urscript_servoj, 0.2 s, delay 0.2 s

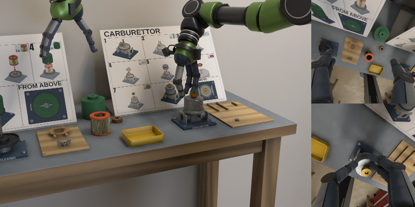R joints -9 21 68 39 -98 79, 562 -79 101, 0 0 -100, 38 -93 0, 26, tips 0 -21 144, 12 23 146, -12 22 147. L joints 6 43 55 40 -98 88, 717 220 238, 4 0 -100, 0 -100 0, 126, tips 0 75 145, 12 -74 147, -12 -74 147. Torso joints 826. Base. Camera -309 627 423, 79 -54 -31, -57 -82 -1
servoj([-0.1523, 0.3629, 1.1896, 0.6808, -1.7062, 1.3779]) # right
rq_move(202) # right
set_thumb([0.000, -0.021, 0.144]) # right
set_index([0.012, 0.023, 0.146]) # right
set_middle([-0.012, 0.022, 0.147]) # right
servoj([0.1123, 0.7452, 0.9526, 0.7056, -1.7070, 1.5405]) # left
rq_move(0) # left
set_thumb([0.000, 0.075, 0.145]) # left
set_index([0.012, -0.074, 0.147]) # left
set_middle([-0.012, -0.074, 0.147]) # left
set_torso([0.826])
set_base([0.000, 0.000, 0.0000])

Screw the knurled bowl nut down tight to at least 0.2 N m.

servoj([-0.1536, 0.2314, 1.3778, 0.6872, -1.7469, 1.4143]) # right
rq_move(214) # right
set_thumb([0.000, -0.023, 0.145]) # right
set_index([0.012, 0.022, 0.147]) # right
servoj([0.1133, 0.7417, 0.9604, 0.7065, -1.7102, 1.5419]) # left
set_base([0.000, 0.000, 0.0001])
